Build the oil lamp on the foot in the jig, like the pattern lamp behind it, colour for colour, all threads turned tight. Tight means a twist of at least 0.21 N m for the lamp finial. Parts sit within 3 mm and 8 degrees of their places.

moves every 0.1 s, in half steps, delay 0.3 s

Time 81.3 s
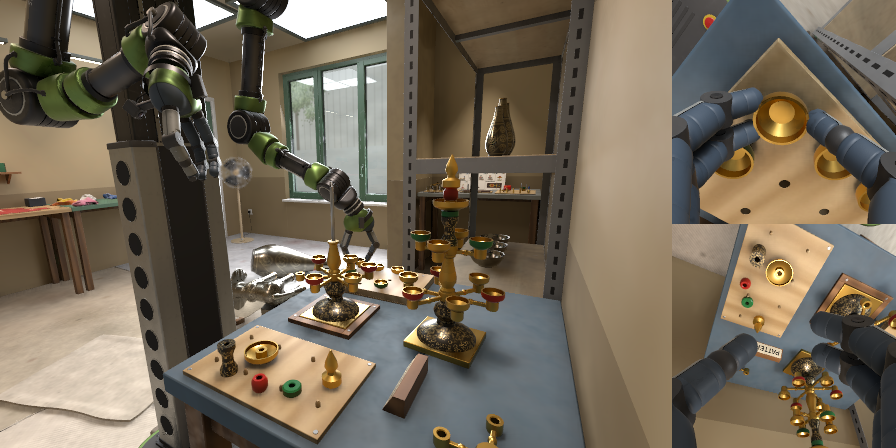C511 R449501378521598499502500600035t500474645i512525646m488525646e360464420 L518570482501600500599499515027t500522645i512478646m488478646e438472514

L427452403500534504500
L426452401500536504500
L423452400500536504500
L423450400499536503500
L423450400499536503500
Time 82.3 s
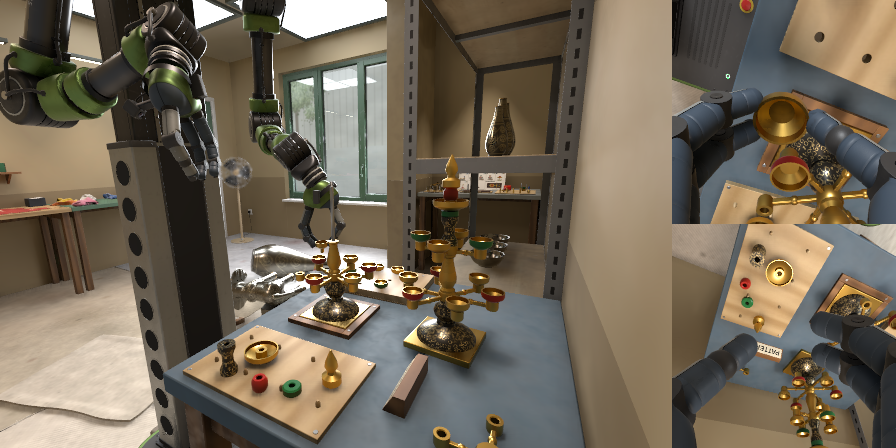C511 R449501378521598499502500600035t500474645i512525646m488525646e360464419 L491548447499600501596501473027t500522645i512478646m488478646e449470530

L489516385500536504500
L502524406499528503500
L509520438499518503500
hold
hold
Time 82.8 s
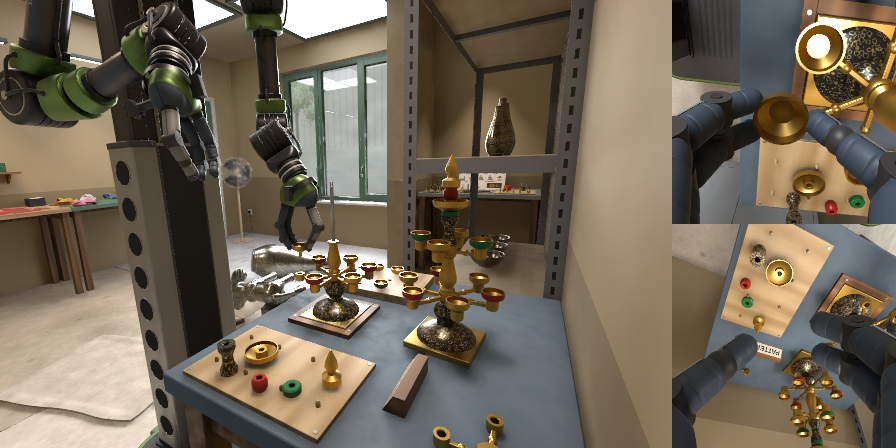C511 R449501378521598499502500600035t500474645i512525646m488525646e360464419 L481544424497600502585503448027t500522645i512478646m488478646e456474516

hold
hold
hold
hold
hold
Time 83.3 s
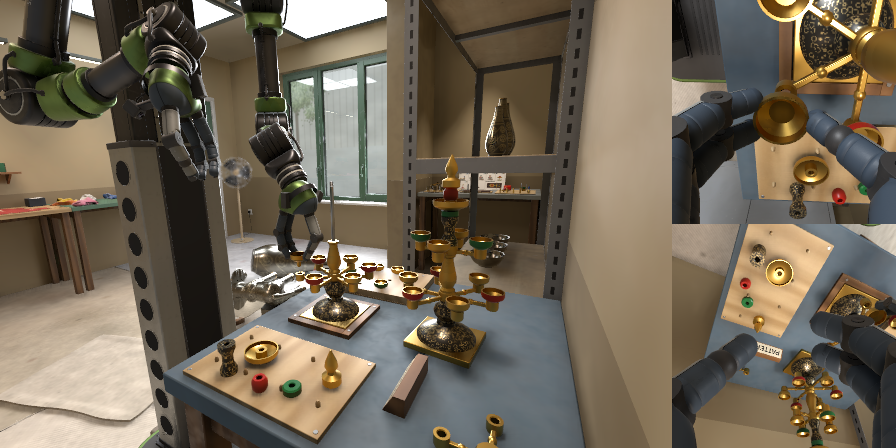C511 R449501378521598499502500600035t500474645i512525646m488525646e360464419 L481547416497600502581504441027t500522645i512478646m488478646e458475509

hold
L504502500
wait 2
L504518500499500498500
L504534500497500497500
L504544500
L504542500
L504530500
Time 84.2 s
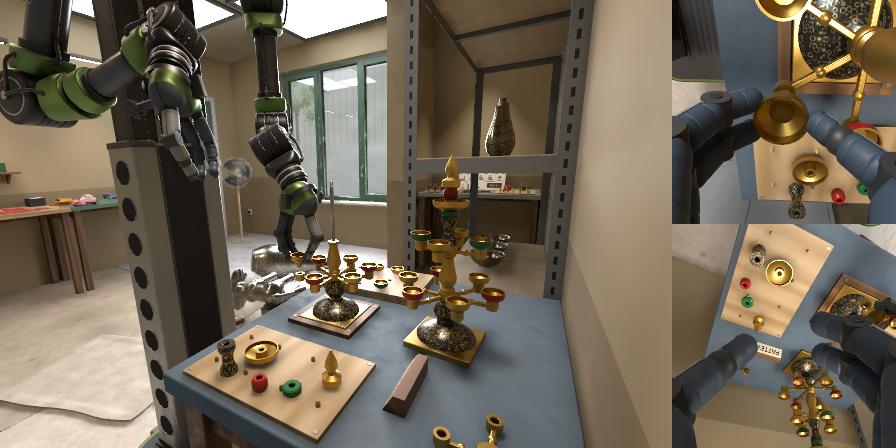C511 R449501378521598499502500600035t500474645i512525646m488525646e360464419 L482548416497600502581503441027t500522645i512478646m488478646e458475509

hold
hold
hold
Lt500489497i500511496
hold
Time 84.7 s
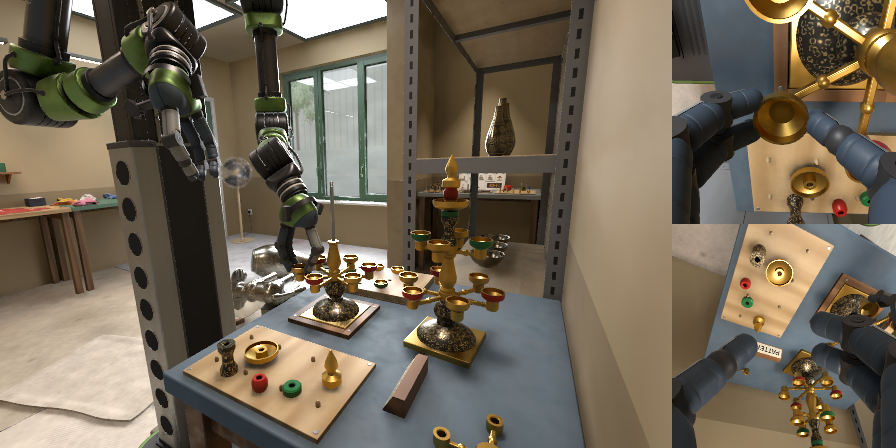C511 R449501378521598499502500600035t500474645i512525646m488525646e360464419 L482553415498600500581502441027t500522645i512478646m488478646e458475508

R508504499 Lt500491498i500508498m500508498
R533512486502498499500 Lt500497499i500503499m500503499
R563520469503498497500 L504502500t500501500i500499500m500499500
R594530450504496494500 Lt500502499i500497500m500497500
R613536438506496493500 L504500500t500502500i500496500m500496500
R625540430505496491500 Lt500503500i500496500m500496500
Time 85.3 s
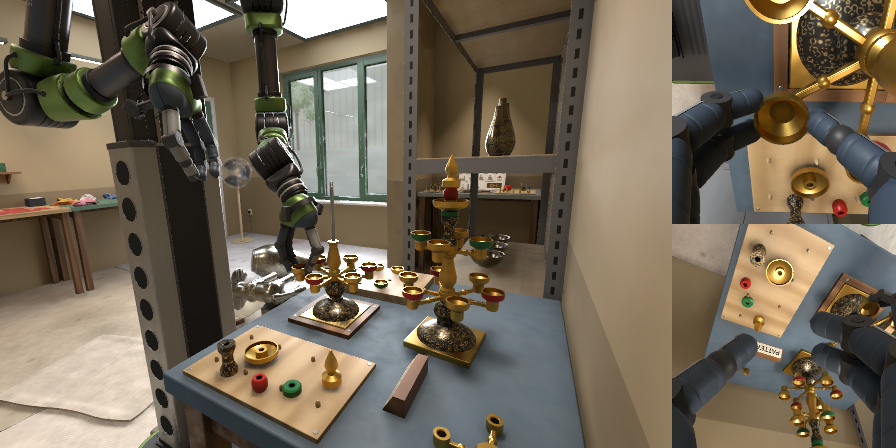C511 R450501378521598500502500600035t500474645i512525646m488525646e362465420 L482553416498600500581502441027t500523645i512478646m488478646e458475508

R629540429505496491500 L504494500t500504500i500496500m500496500
R629540429504496490500 L503474501t500504500i500497500m500497500
R629540429504496490500 L502448506500498500500
R629540429506496489500 L504432531498488501500
R629540429507496491500 L508428560496474500500
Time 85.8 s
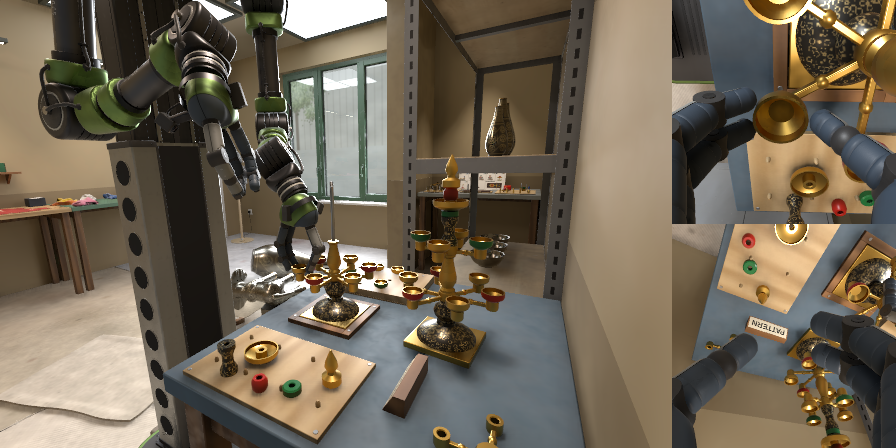C511 R471508366526597504499496600035t500474645i512525646m488525646e383473417 L482553415498600500581502441036t500527645i512473646m488473647e458475509

R629540429507496491500 L509430585494462500500
R631540430505496491500 L512428597492454501500
R631540430504496490500 L514428600492452501500
R630540428504496490500 L518430601492452501500
R629542429504496490500 L524432598493452499500
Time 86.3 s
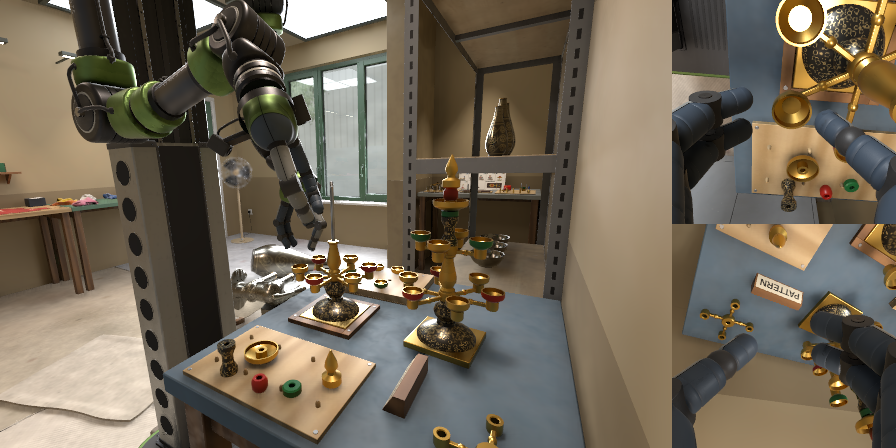C511 R496515352532594509496492600035t500474645i512525646m488525646e406475406 L482541422498600498587500450040t500529645i512472646m488472647e456474518

R628542427504496490500 L532434597493452499500
R629542429506496489500 L540436596494452500500
R627540432506496489500 L547438593492452501500
R617538438505498491500 L557440591492454501500
R598532448503498492500 L566442590492454501500
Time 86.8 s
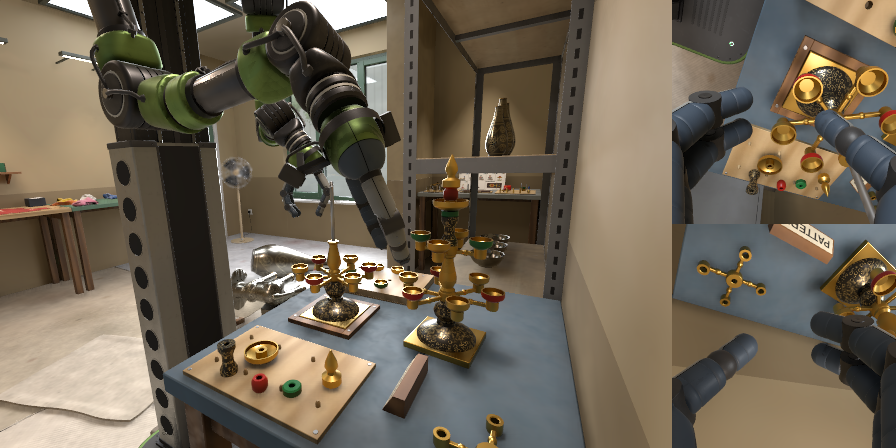C511 R521523338538592514492488599035t500474645i512525646m488525646e428470393 L485526442500600491598498481040t500529645i512472646m488472647e451469535

R566522466 L569444588493454499500
R536514483 L572444589493452499500
R517508493 L572444589493452499500
L571446587494452500500
L565452577494458500500
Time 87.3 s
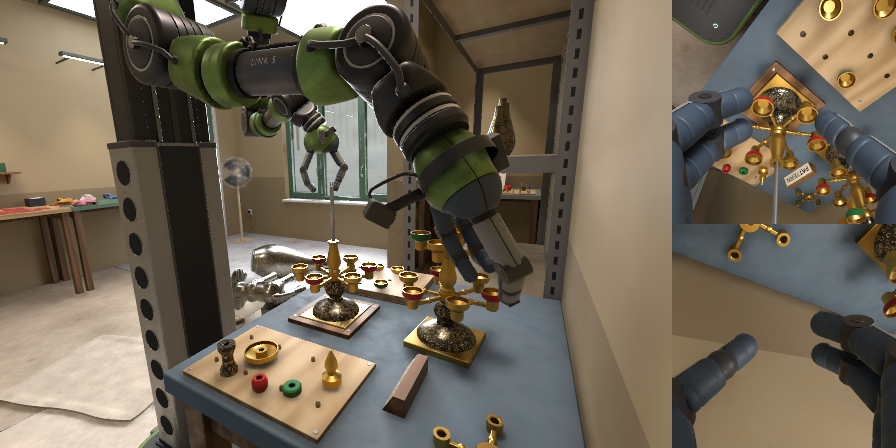C511 R542529326542589518489485598035t500474645i512525646m488525646e449457379 L496513460503599486599499514040t500529645i512472646m488472647e437464541

L555462564496466500500
L538476545497478499500
hold
hold
hold
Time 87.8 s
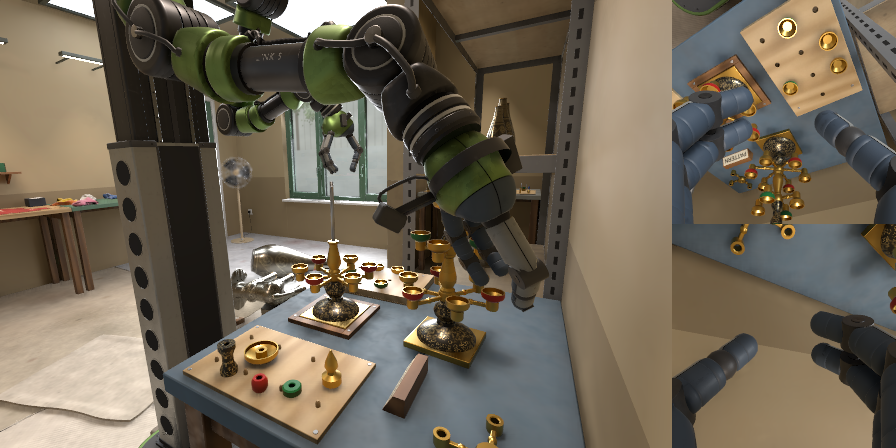C511 R543529326543588518489485598035t500474645i512525646m488525646e451456378 L508502475509598482590500543040t500529645i512472646m488472647e423464529

hold
hold
hold
hold
R507508497
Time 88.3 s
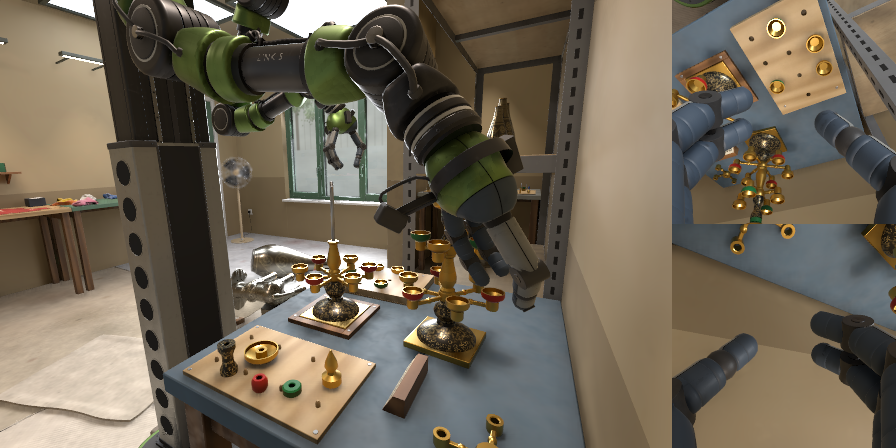C511 R543529326543588518489485598035t500474645i512525646m488525646e451456378 L510501479510598482588499548040t500529645i512472646m488472647e422464527

R507508497
hold
R506506498
hold
hold
R506508498 L505506502
